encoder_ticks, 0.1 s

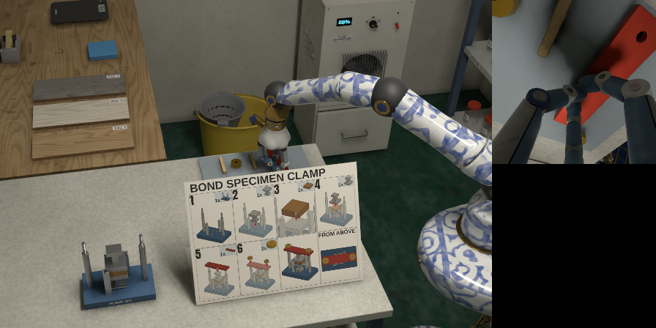R joints 23 60 -7 57 7 62 134, 617 -271 31, 2 -1 -100, -96 -28 -2, 9, tips 0 8 139, 13 8 140, -12 7 140. Torso joints 548. Base. Camera 592 1318 1362, 5 -77 -64, -100 -8 2
2309,2733,1973,2693,2123,2758,3576,9,0,8,139,13,8,140,-12,7,140,548,0,0,2048

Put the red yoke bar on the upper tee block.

2314,2719,1984,2694,2113,2768,3581,8,0,-4,143,18,11,142,-16,10,142,548,0,0,2048
